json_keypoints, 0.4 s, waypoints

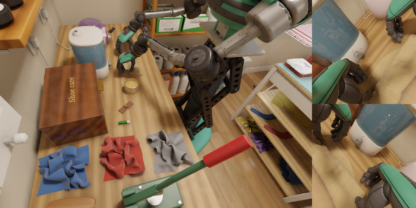R 425 -301 24, -1 -1 -100, 94 33 -1, 36, tips 15 21 125, 21 72 126, 4 72 126, -12 73 122, -27 75 109. L 437 -124 28, -2 1 -100, -95 32 2, 26, tips 15 -27 125, 21 -68 126, 4 -68 125, -13 -68 122, -27 -70 109. Base. Camera 492 596 614, -21 -59 -78, -97 22 10
{"right": {"points": [425.6, -300.3, 144.2, 398.2, -310.3, 24.5, 451.2, -291.7, 23.9], "thumb": [15.1, 20.8, 124.5], "index": [21.5, 72.0, 125.7], "middle": [3.6, 71.9, 125.7], "ring": [-12.3, 73.1, 121.7], "little": [-27.4, 75.2, 109.0]}, "left": {"points": [439.0, -124.7, 148.0, 415.1, -116.6, 28.5, 458.6, -131.5, 27.6], "thumb": [15.0, -26.5, 124.8], "index": [20.7, -67.6, 125.7], "middle": [4.0, -67.5, 125.2], "ring": [-12.6, -67.7, 121.7], "little": [-27.3, -69.6, 109.3]}, "base": [0.0, 0.0, 0.000]}

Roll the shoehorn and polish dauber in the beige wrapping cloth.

{"right": {"points": [424.6, -300.3, 136.1, 397.4, -310.2, 16.4, 450.2, -291.7, 15.9], "thumb": [14.9, 20.8, 124.5], "index": [21.4, 72.1, 125.6], "middle": [3.6, 72.0, 125.7], "ring": [-12.3, 73.2, 121.7], "little": [-27.3, 75.2, 109.0]}, "left": {"points": [439.2, -124.6, 137.6, 415.3, -116.6, 18.0, 458.9, -131.5, 17.2], "thumb": [15.1, -26.5, 124.8], "index": [21.2, -66.9, 125.1], "middle": [4.1, -67.6, 125.2], "ring": [-12.6, -67.8, 121.6], "little": [-27.3, -68.9, 109.3]}, "base": [0.0, 0.2, 0.000]}
